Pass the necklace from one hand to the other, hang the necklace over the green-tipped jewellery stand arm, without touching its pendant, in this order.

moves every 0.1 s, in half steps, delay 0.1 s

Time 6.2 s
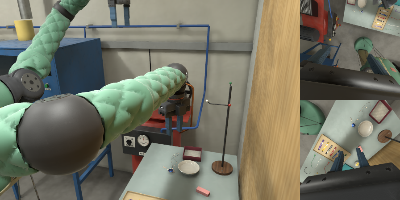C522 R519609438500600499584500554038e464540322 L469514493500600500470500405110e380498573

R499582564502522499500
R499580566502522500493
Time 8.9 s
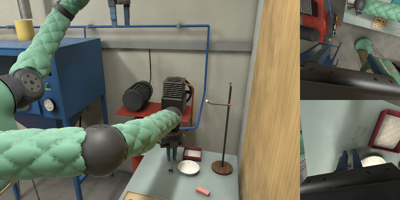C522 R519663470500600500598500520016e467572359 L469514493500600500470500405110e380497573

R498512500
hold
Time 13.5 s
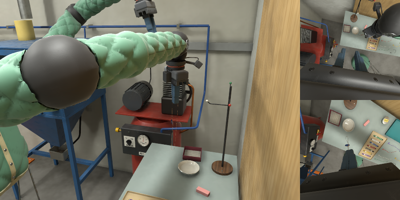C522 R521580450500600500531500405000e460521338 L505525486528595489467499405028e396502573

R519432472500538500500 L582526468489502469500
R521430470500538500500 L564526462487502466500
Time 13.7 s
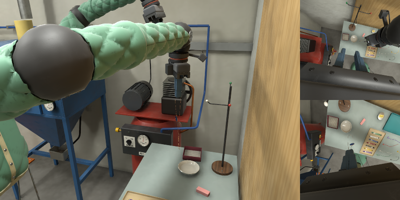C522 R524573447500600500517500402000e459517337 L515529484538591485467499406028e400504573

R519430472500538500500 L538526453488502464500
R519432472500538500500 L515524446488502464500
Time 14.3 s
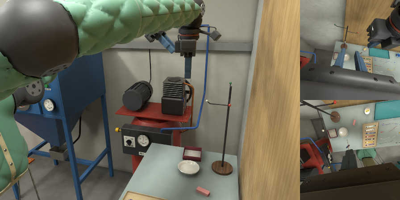C522 R531554439500600500478500403000e454507336 L521537467568568473465499406028e405516578

R512464484500520500500 L472522428486504464500
R510470486500516500500 L473522430486502464500
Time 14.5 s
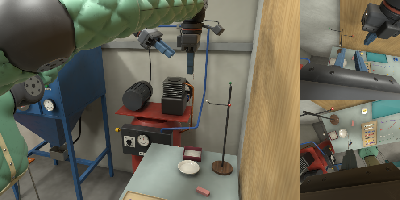C522 R532550437499600500469500405000e454505337 L518540459577556470463500407028e406521579

R505476489499512498500 L485520435487502468500
R500482492499510498500 L494522437488504471500
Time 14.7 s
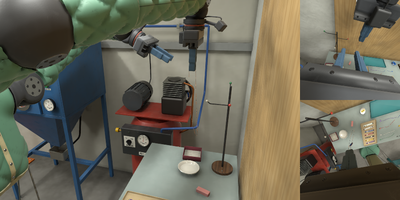C522 R533547436499600500464500407000e453504337 L516543452583545467463500407028e409525580

R497488495 L507518446491502477500
L512516456494502482500
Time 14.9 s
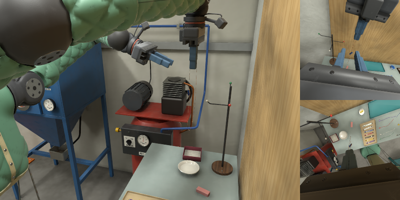C522 R534546435500600499461499408000e452503337 L517545446586536464462500408028e413527579

L516510469
L517508479499502496500
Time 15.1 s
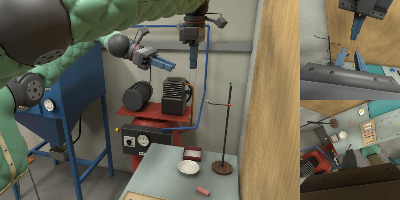C522 R534546435500600499461499408000e452503337 L519547442588531463462500408028e418525577

R496496499 L511502490499500498500
R496496499502500500500
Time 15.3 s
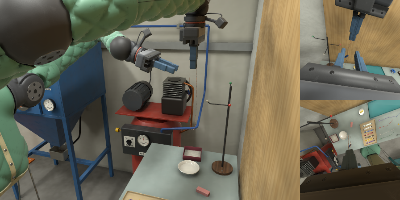C522 R534546435500600499461499408000e452503337 L521548440588530463461500408028e420523575

hold
hold
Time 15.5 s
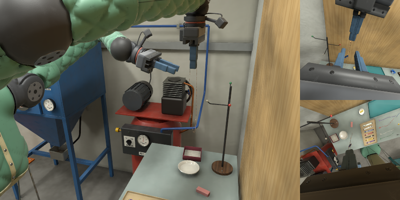C522 R534546435500600500461500408000e452503337 L521548441588529463462500408028e421523575

L497496497
hold
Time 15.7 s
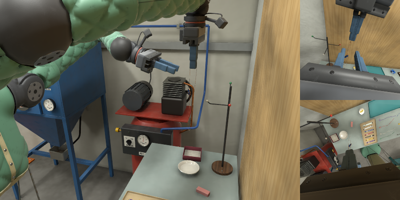C522 R534546435500600500461500408000e452503337 L521548441588529463462500408028e421523575

L497494497
L495492497
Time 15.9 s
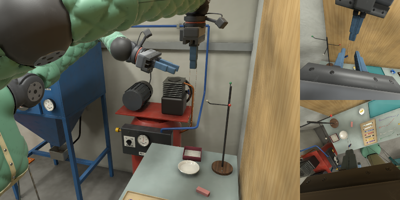C522 R534546435500600500461500408000e452503337 L521548440588529463462500408028e421523575

hold
hold
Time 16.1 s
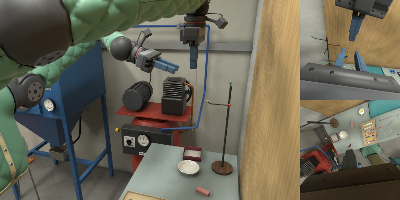C522 R534546435500600500462500408000e452503337 L521548440588529463462500408028e421522575

hold
hold
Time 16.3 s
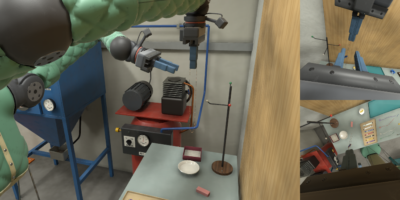C522 R534546435500600500462500408000e452503337 L521548440588529463462500408028e421522575

hold
hold
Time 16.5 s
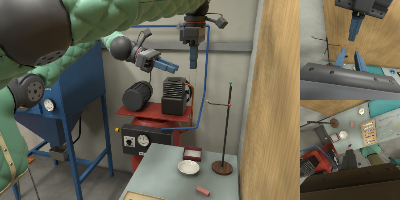C522 R534546435500600500462500408000e452503337 L521548440588529463462500408028e421522575

hold
hold
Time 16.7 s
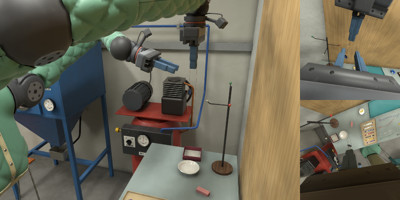C522 R534546435500600500462500408000e452503337 L521548440588529463462500408028e421522575

hold
hold
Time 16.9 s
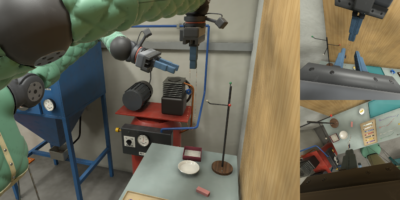C522 R534546435500600500462500408000e452503337 L521548440588529463462500408028e421522575

hold
hold
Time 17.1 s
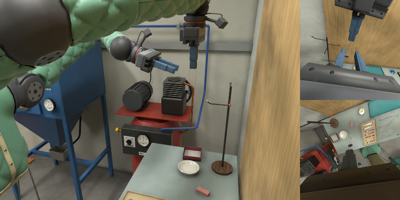C522 R534546435500600500462500408000e452503337 L521548440588529463462500408028e421522575

hold
hold
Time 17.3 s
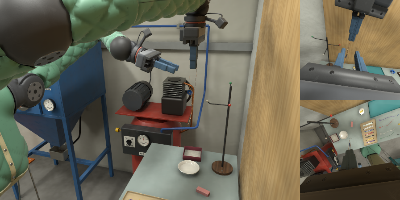C522 R534546435500600500462500408000e452503337 L521548440588529463462500408028e421522575

hold
hold
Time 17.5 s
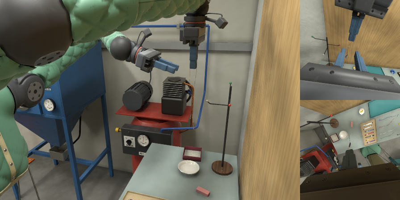C522 R534546435500600500462500408000e452503337 L521548440588529463462500408028e421522575

hold
hold
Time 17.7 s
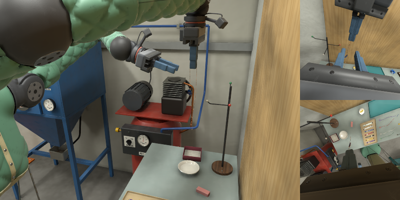C522 R534546435500600500462500408000e452503337 L521548440588529463462500408028e421522575

hold
hold
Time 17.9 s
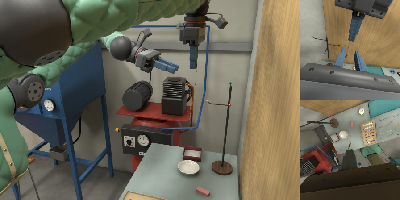C522 R534546435500600500462500408000e452503337 L521548440588529463462500408028e421522575

hold
hold
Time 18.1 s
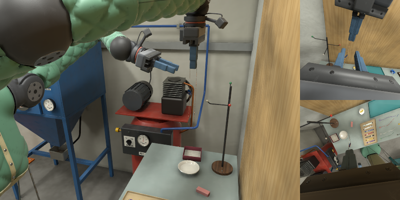C522 R534546435500600500462500408000e452503337 L521548440588529463462500408028e421522575

hold
hold
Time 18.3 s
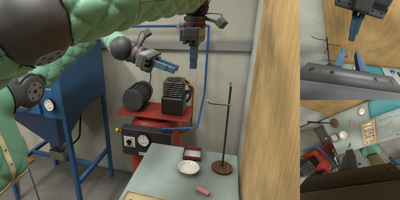C522 R534546435500600500462500408000e452503337 L521548440588529463462500408028e421522575

hold
hold
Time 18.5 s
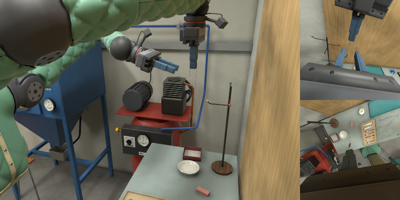C522 R534546435500600500462500408000e452503337 L521548440588529463462500408028e421522575

hold
hold
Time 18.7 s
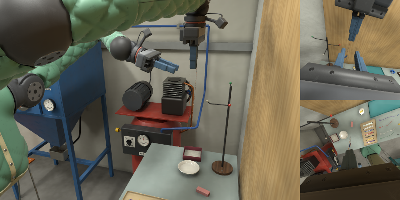C522 R534546435500600500462500408000e452503337 L521548440588529463462500408028e421522575

hold
hold
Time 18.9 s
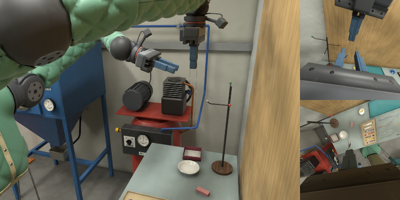C522 R534546435500600500462500408000e452503337 L521548440588529463462500408028e421522575

hold
hold
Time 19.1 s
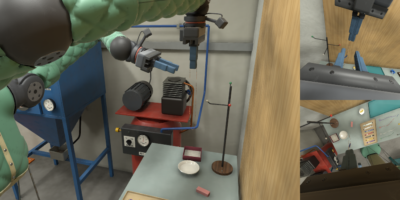C522 R534546435500600500462500408000e452503337 L521548440588529463462500408028e421522575

hold
hold
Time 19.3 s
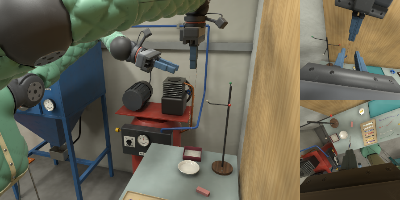C522 R534546435500600500462500408000e452503337 L521548440588529463462500408028e421522575

hold
hold
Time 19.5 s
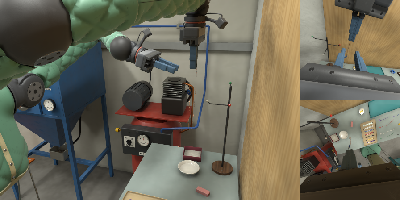C522 R534546435500600500462500408000e452503337 L521548440588529463462500408028e421522575

hold
hold
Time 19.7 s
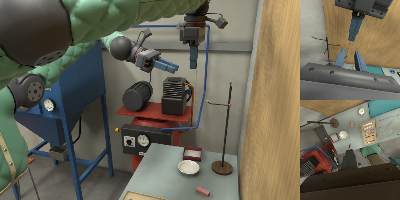C522 R534546435500600500462500408000e452503337 L521548440588529463462500408028e421522575

hold
hold
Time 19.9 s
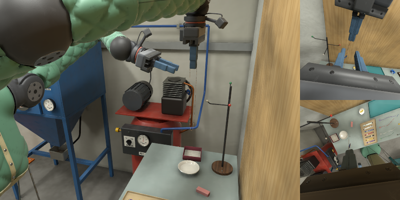C522 R534546435500600500462500408000e452503337 L521548440588529463462500408028e421522575

hold
hold
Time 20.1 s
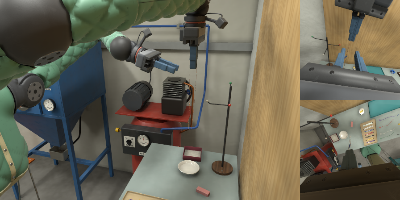C522 R534546435500600500462500408000e452503337 L521548440588529463462500408028e421522575

hold
hold
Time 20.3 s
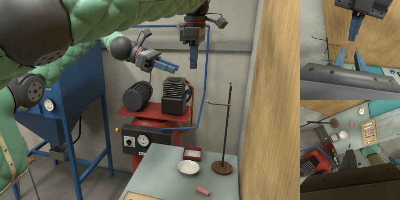C522 R534546435500600500462500408000e452503337 L521548440588529463462500408028e421522575

hold
hold
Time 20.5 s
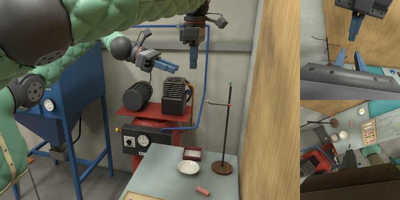C522 R534546435500600500462500408000e452503337 L521548440588529463462500408028e421522575

hold
hold
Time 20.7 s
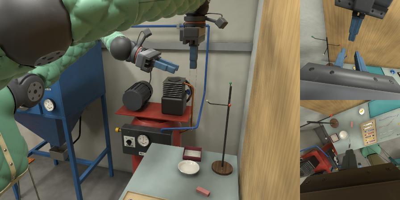C522 R534546435500600500462500408000e452503337 L521548440588529463462500408028e421522575

hold
hold
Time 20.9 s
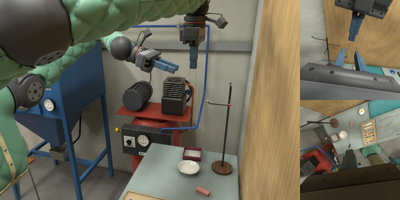C522 R534546435500600500462500408000e452503337 L521548440588529463462500408028e421522575

hold
hold
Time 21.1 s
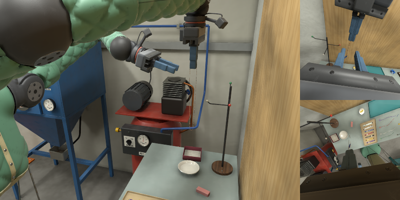C522 R534546435500600500462500408000e452503337 L521548440588529463462500408028e421522575

hold
hold
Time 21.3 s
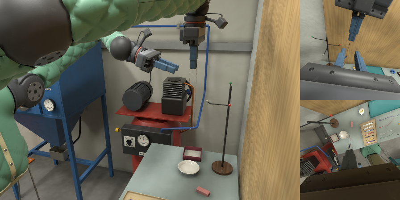C522 R534546435500600500462500408000e452503337 L521548440588529463462500408028e421522575

hold
hold
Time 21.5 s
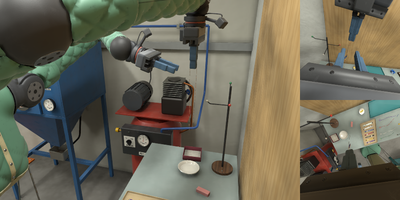C522 R534546435500600500462500408000e452503337 L521548440588529463462500408028e421522575

hold
hold
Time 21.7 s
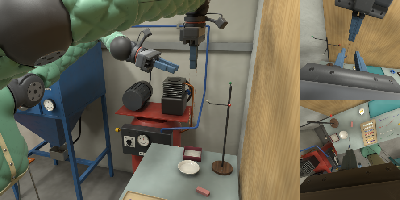C522 R534546435500600500462500408000e452503337 L521548440588529463462500408028e421522575

hold
hold
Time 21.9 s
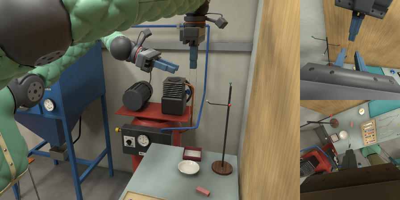C522 R534546435500600500462500408000e452503337 L521548440588529463462500408028e421522575

hold
hold
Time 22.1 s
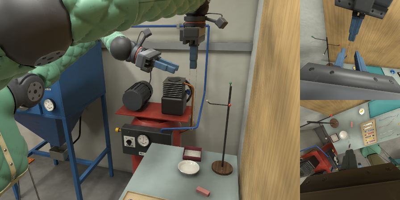C522 R534546435500600500462500408000e452503337 L521548440588529463462500408028e421522575

hold
hold
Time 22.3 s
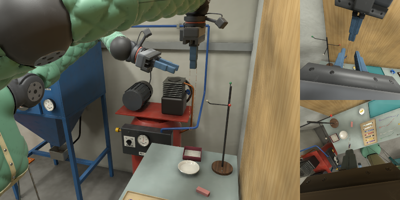C522 R534546435500600500462500408000e452503337 L521548440588529463462500408028e421522575

hold
hold
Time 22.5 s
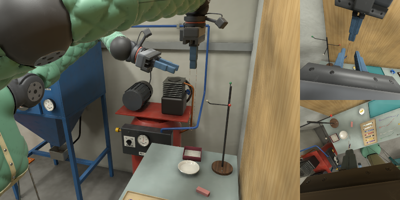C522 R534546435500600500462500408000e452503337 L521548440588529463462500408028e421522575

hold
hold
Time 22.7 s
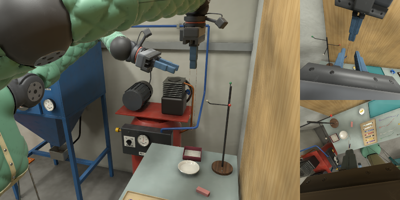C522 R534546435500600500462500408000e452503337 L521548440588529463462500408028e421522575

hold
hold
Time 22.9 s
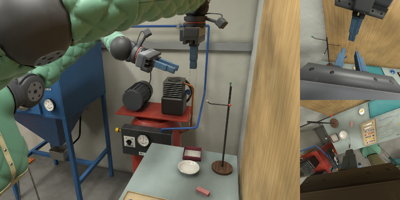C522 R534546435500600500462500408000e452503337 L521548440588529463462500408028e421522575

hold
L505500495
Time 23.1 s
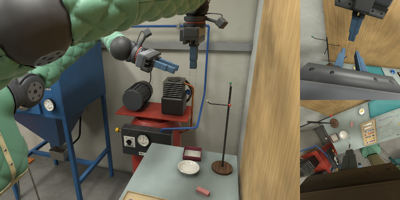C522 R534546435500600500462500408000e452503337 L521548440588529463462500408028e421522575

L514502491
L526506488
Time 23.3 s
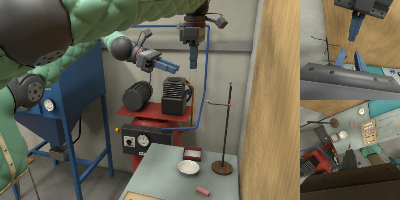C522 R534546435500600500461500408000e452503337 L522548440588529463462500408028e421522574

R497498497 L532508485
L535510483
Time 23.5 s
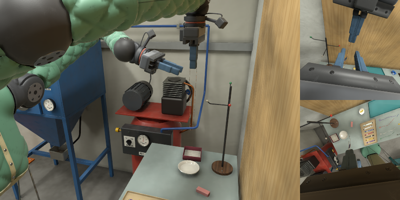C522 R534546435500600500462500408000e452503337 L525549439588529463462500408028e423519572

L535510483
L526506486
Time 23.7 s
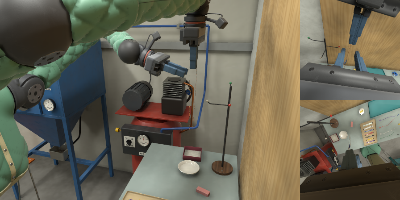C522 R534546435500600500462500408000e452503337 L529551437588529463462500408028e426517570

L517504490
R494496499 L507500496
